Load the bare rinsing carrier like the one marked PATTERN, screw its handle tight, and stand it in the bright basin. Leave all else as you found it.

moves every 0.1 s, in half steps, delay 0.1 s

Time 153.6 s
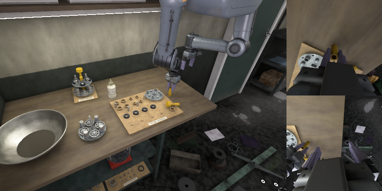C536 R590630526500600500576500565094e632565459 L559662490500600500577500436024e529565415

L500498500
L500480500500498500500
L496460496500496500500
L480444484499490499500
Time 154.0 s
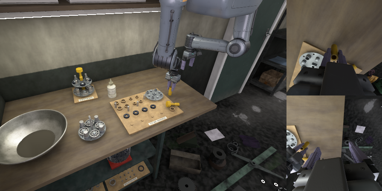C536 R590630526500600500576500565094e632565459 L559658490500600501578500437024e529566414

L458436469499484499500
L439440454499478501500
L426450444499476501500
L422458440500476500500
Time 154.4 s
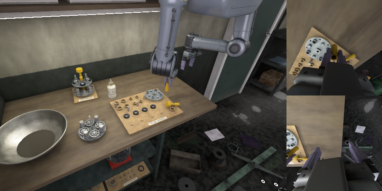C536 R590630526500600500576500565094e632565459 L549645482500600500586500448024e526567400

L418466439500476500500
L416472437499476501500
L416474437499476501500
L416478435500478500500
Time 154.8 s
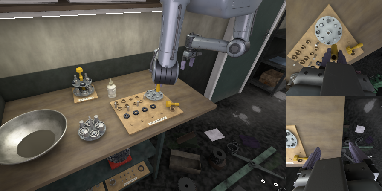C536 R590630526500600500576500565094e632565459 L530638468501600500594499465024e526566382

L415480436500478500500
L416482437499476501500
L416484440499476501500
L415486439501476501500
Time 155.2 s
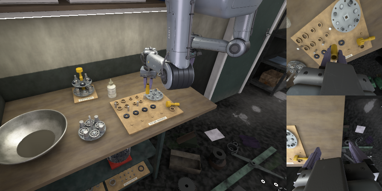C536 R590630526500600500576500565094e632565459 L512633454501600500598499482024e534563369

L415488436501476501500
L415488436499476501500
L413490437499478501500
L413492437500476500500
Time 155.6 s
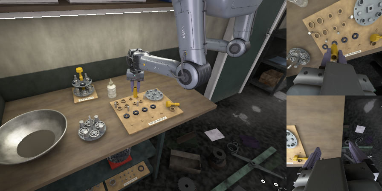C536 R590631526500600500576500565094e632565459 L493631439500600500600500500024e548561370

L413492437500476500500
L415492439499478501500
L412492439499476501500
L413494437500476500500
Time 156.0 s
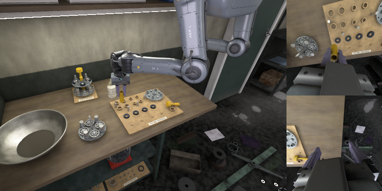C536 R590630526500600500576500565094e632565459 L474629424500600500598500518024e554562384

L413496440500476500500
L413498440500476500500
L412498439499478501500
L413500440499478501500
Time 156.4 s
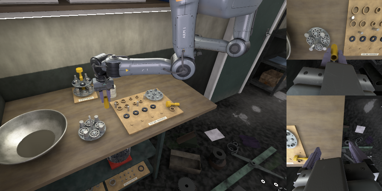C536 R590630526500600500576500565094e632565459 L455628409501600501593499536024e545566396

L416500440500478500500
L432500452500482500500
L452502466499486501500
L475502482
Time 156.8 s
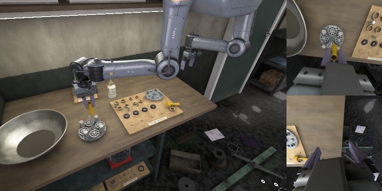C536 R590630526500600500576500565094e632565459 L439629397501600500587499550024e529567398

hold
hold
hold
hold
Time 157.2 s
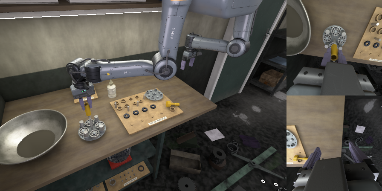C536 R590630526500600500576500565094e632565459 L437629396500600500586500551024e526567397

L500500500
L500504500
L501512501
L501518501
L500522500
